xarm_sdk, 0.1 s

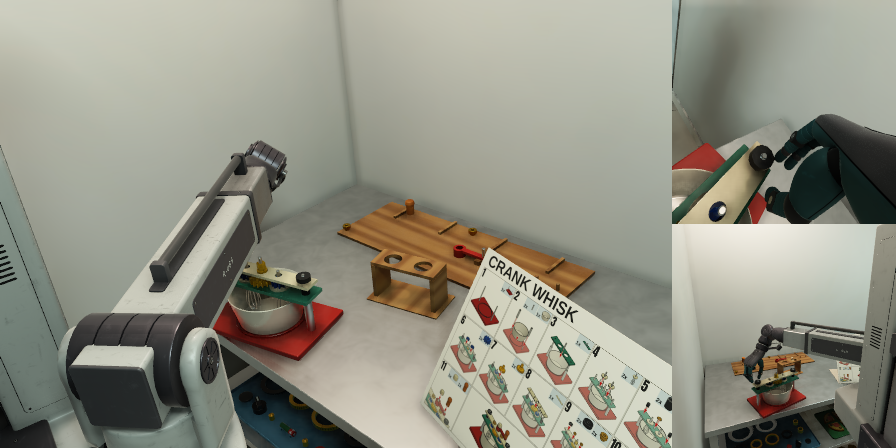R 360 510 1008, 0 -1 -100, -56 83 0, 30, tips 15 25 122, 23 70 123, 6 70 123, -9 31 78, -18 32 70. Base. Camera -40 -710 1701, 42 78 -47, 84 -52 -11
arm.set_servo_cartesian([360.0, 509.9, 1008.2, -179.8, -0.3, -146.1])
arm.set_gripper_position(275)
arm.move_thumb(14.7, 25.0, 121.8)
arm.move_index(23.3, 70.0, 122.8)
arm.move_middle(6.3, 70.1, 122.9)
arm.move_ring(-8.5, 31.4, 78.1)
arm.move_little(-18.3, 32.5, 70.2)
base.move(0.0, 0.0, 0.0)

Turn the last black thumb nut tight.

arm.set_servo_cartesian([355.2, 508.5, 1008.7, -179.8, -0.3, -146.1])
arm.set_gripper_position(274)
arm.move_thumb(14.6, 25.0, 121.6)
arm.move_index(23.3, 70.1, 122.8)
arm.move_middle(6.8, 70.4, 122.6)
arm.move_ring(-8.7, 31.0, 77.0)
arm.move_little(-17.9, 32.7, 70.7)
base.move(0.0, 0.2, 0.0)
